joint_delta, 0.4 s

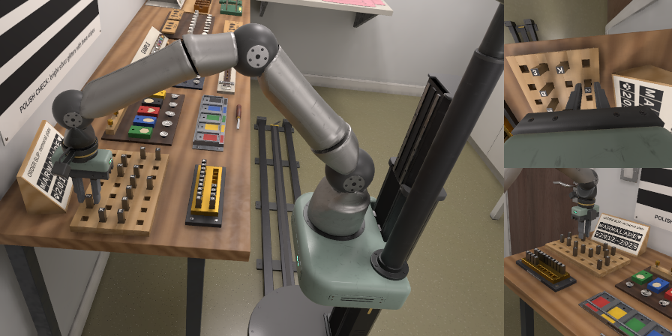R joints 0 39 13 78 -9 64 -76, 639 83 45, 0 0 -100, 100 0 0, 23. Torso joints 418. Base. Camera 351 772 687, -8 -79 -60, -99 1 11

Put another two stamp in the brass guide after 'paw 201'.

R501500500501500499499477 B500500500
